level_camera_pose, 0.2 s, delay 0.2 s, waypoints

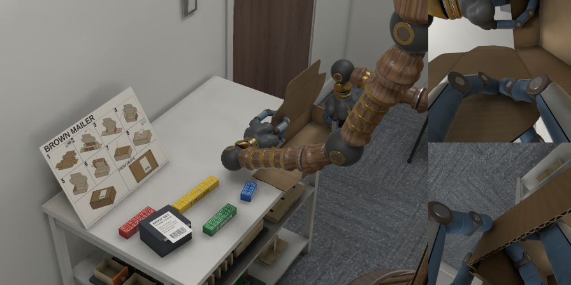R 462 1422 1950, 12 98 12, -82 3 57, 29, tips 0 -27 173, 6 1 160, -1 22 172, -29 -2 174. L 226 1314 1861, 62 4 78, 45 80 -40, 5, tips 0 10 177, 12 0 175, 0 -15 176, -13 -1 176. Base. Camera 1445, -1 60 80, 100 1 0
R616855738512598512418503557029t500500500i500500500m500500500r500500500 L556828715562504578545580460005t500500500i500500500m500500500r500500500 B500500500

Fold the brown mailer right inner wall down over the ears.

R614853737509599511417502556027m500499500r502500500 L556829715562504579547579460000t500492495i495500496m505504498r505508497
